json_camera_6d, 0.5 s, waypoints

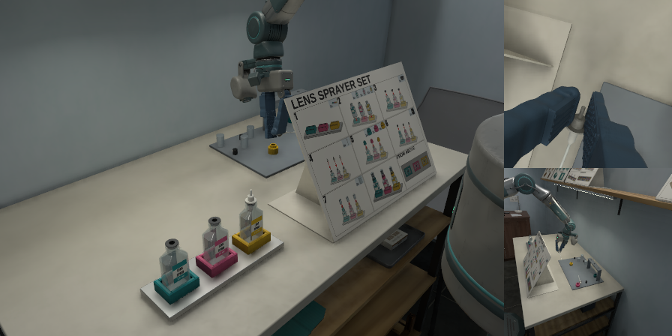R 50 -85 1023, 6 99 16, -66 -8 75, 10. Base. Camera 532, -1 -88 -48
{"arm": {"position": [0.050, -0.085, 1.023], "rotation": [-0.747, 0.151, -0.647, -0.662, -0.081, 0.745], "gripper": 0.010}, "base": [0.000, 0.000, 0.000]}

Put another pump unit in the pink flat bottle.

{"arm": {"position": [0.000, -0.059, 0.875], "rotation": [-0.457, -0.211, -0.864, -0.880, 0.244, 0.406], "gripper": 0.007}, "base": [0.000, 0.000, 0.000]}
